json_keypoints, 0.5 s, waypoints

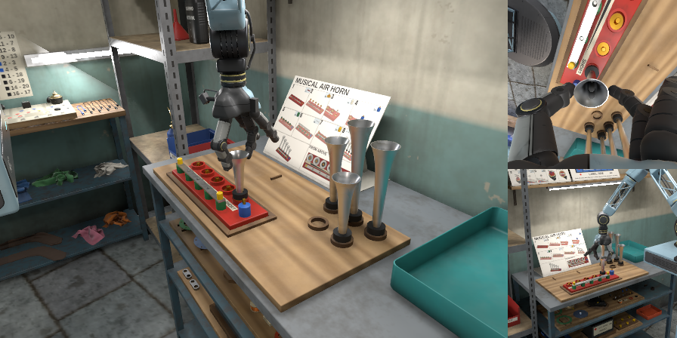R 627 152 168, 0 0 -100, 93 37 -1, 58, tips 0 -42 176, 30 122 159, 0 39 178, -30 125 157. Base. Camera 210 -593 523, 48 77 -42, 84 -54 -4
{"arm": {"points": [627.0, 152.8, 288.0, 590.4, 137.8, 168.2, 662.7, 166.6, 167.8], "thumb": [0.0, -42.0, 175.9], "index": [30.3, 122.1, 159.3], "middle": [0.0, 39.2, 178.2], "ring": [-30.3, 124.7, 156.8]}, "base": [0.0, 0.0, 0.000]}

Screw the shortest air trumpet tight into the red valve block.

{"arm": {"points": [625.2, 154.1, 288.0, 616.0, 115.6, 168.2, 633.7, 191.0, 167.7], "thumb": [0.0, -43.1, 175.8], "index": [30.3, 124.7, 156.9], "middle": [0.0, 39.4, 178.1], "ring": [-30.3, 125.1, 156.8]}, "base": [-0.3, 0.0, 0.000]}
